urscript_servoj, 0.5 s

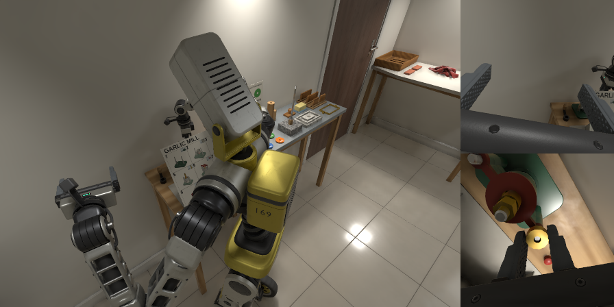R joints 102 55 -122 84 100 -69 165, 487 -361 134, 0 0 -100, 64 -77 0, 26. L joints 19 31 27 143 -104 76 -6, 396 219 439, 79 -62 -7, -62 -78 -8, 110. Torso joints 478. Base. Camera -168 489 898, 33 -70 -63, -91 -41 -3
servoj([1.7887, 0.9589, -2.1306, 1.4594, 1.7457, -1.2094, 2.8769]) # right
rq_move(195) # right
servoj([0.3240, 0.5464, 0.4794, 2.4923, -1.8066, 1.3335, -0.0963]) # left
rq_move(0) # left
set_torso([0.478])
set_base([0.000, 0.000, 0.0000])

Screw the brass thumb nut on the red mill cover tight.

servoj([1.7879, 0.9588, -2.1301, 1.4587, 1.7455, -1.2089, 2.8790]) # right
rq_move(160) # right
set_base([0.000, 0.000, 0.0001])
